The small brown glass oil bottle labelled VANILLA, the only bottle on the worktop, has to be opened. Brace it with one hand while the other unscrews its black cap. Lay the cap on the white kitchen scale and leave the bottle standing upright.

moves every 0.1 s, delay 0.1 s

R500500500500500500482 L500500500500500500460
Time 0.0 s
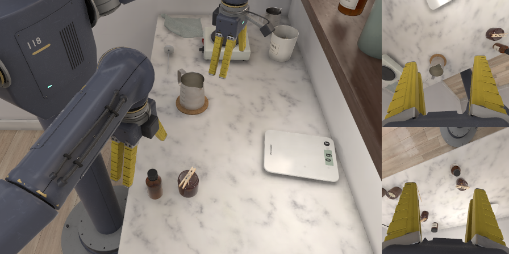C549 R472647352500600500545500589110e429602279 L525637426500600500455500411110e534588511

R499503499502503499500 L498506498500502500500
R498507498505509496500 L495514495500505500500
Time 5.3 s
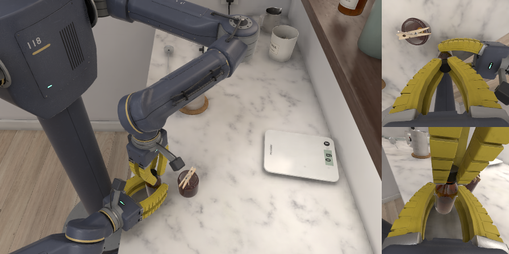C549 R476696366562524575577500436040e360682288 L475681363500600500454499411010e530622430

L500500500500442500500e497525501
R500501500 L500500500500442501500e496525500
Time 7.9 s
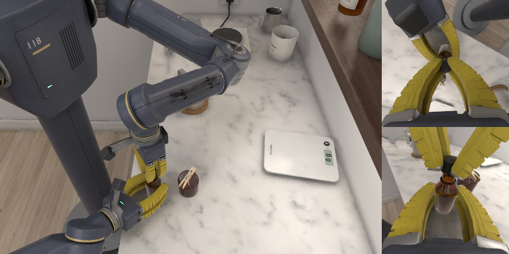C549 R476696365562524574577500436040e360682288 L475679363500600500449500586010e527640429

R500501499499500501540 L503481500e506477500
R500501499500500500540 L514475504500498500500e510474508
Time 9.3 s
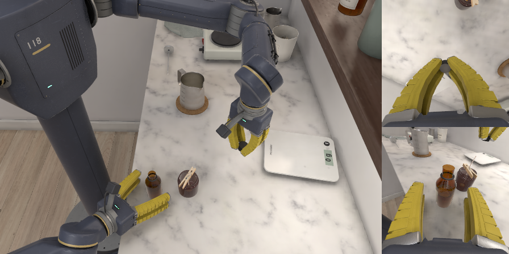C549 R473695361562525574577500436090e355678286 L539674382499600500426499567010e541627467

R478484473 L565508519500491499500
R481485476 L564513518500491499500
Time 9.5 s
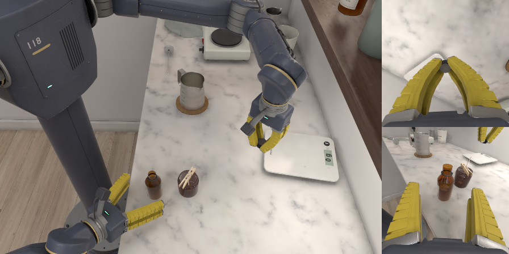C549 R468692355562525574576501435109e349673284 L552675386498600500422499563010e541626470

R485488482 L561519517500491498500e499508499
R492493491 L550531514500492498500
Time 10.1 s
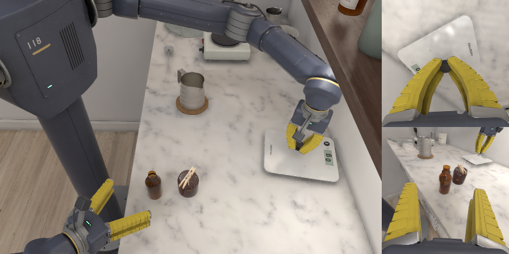C549 R462687348562525574577501436110e341666282 L581691394499600500413499549009e540633469

L499518499
L500510499
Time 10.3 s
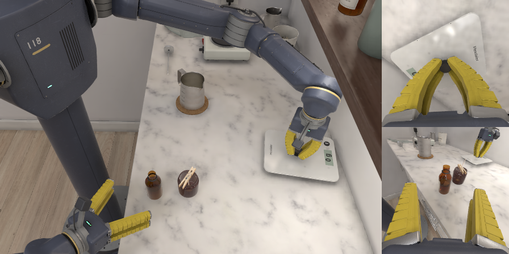C549 R462687348562525574577501436110e342666282 L582698394499600500411499546009e539637469

L499506499
hold
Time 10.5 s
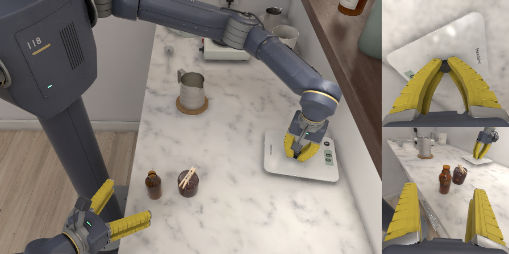C549 R462687348562524574577501436110e342666282 L582700394500600500411500546009e539639469

hold
L499503500500500500530
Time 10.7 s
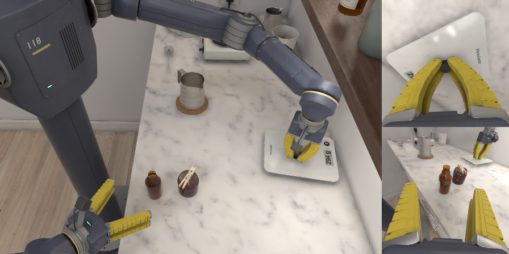C549 R462687348562524574577501436110e342666282 L582700394500600500411500546009e539639469

hold
hold
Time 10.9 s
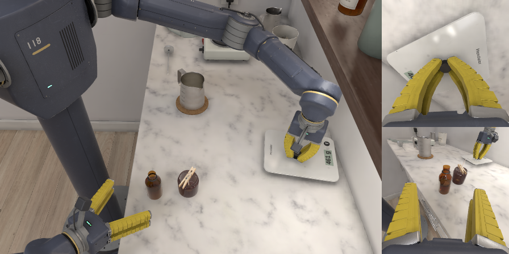C549 R462687348562524574577501436110e342666282 L582700394500600500411500546009e539639469

hold
hold
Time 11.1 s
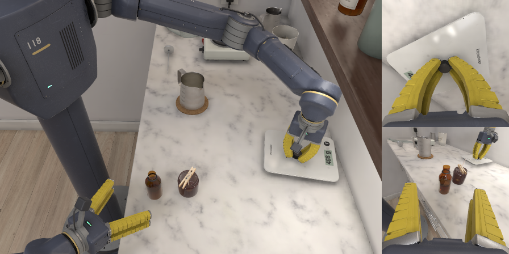C549 R462687348562524574577501436110e342666282 L582700394500600500411500546022e539639469

hold
L500498500500500500540
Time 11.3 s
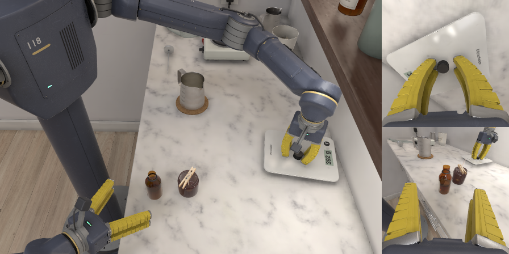C549 R462687348562524574577501436110e342666282 L582700394500600500411500546038e539639469

L500492500500500500540
L500481500500500500540
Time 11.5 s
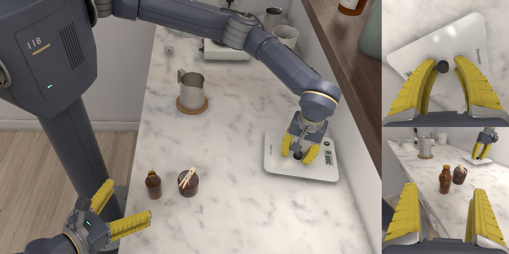C549 R462687348562524574577501436110e342666282 L582700394500600500411500546047e539639469

L499470500500500500540
L500462500500500500535
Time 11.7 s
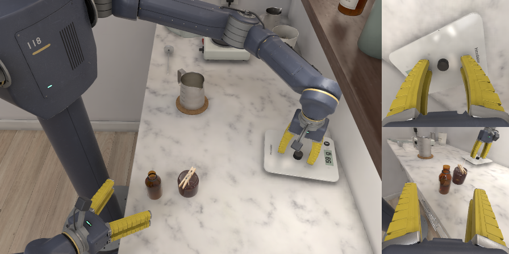C549 R462687348562524574577501436110e342666282 L581697394500600500411500546074e539637469

L500459500
L501463499
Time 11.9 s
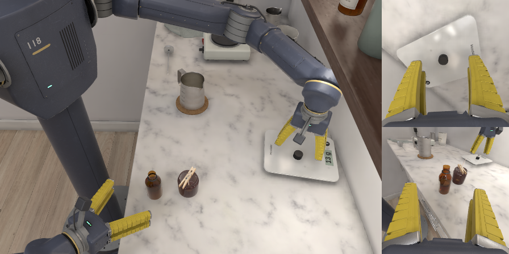C549 R462687348562524574577501436110e342666282 L581691394500600499411501546095e540632470

L500472500
L500483500
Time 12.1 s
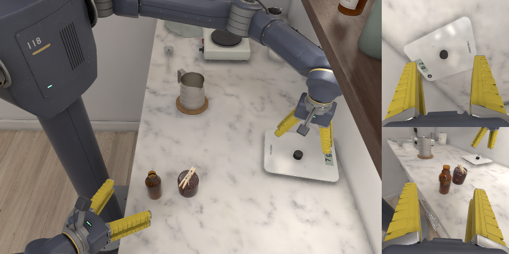C549 R462687348562524574577501436110e342666282 L582681394500600499411501546110e541627470

hold
hold
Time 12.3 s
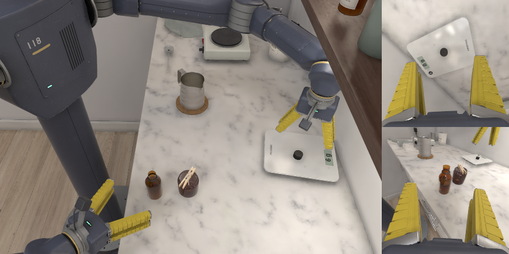C549 R462687348562524574577501436110e342666282 L582677394500600499411500546110e541625470

hold
hold
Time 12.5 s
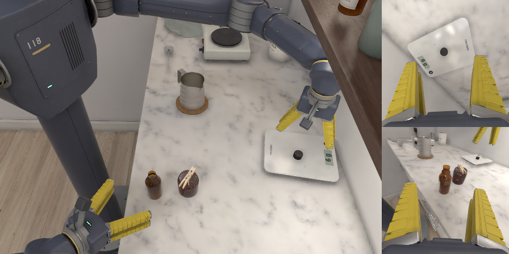C549 R462687348562524574577501436110e342666282 L582677394500600500411500546110e541624470

hold
hold
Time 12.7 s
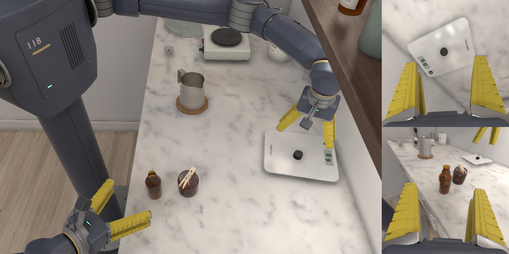C549 R462687348562524574577501436110e342666282 L582677394500600500411500546110e541624470

hold
hold
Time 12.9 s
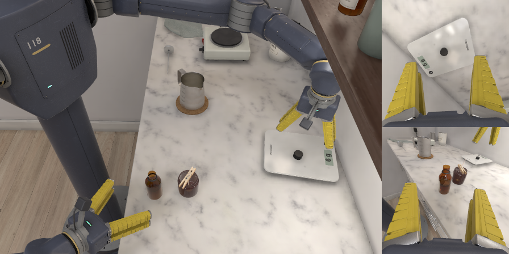C549 R462687348562524574577501436110e342666282 L582677394500600500411500546110e541624470

hold
hold
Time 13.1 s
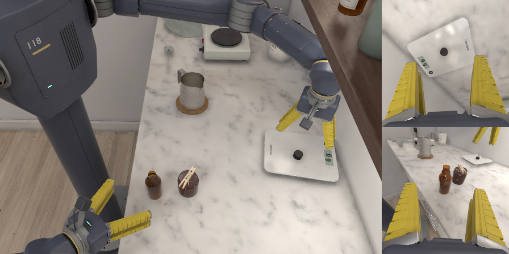C549 R462687348562524574577501436110e342666282 L582677394500600500411500546110e541624470

done
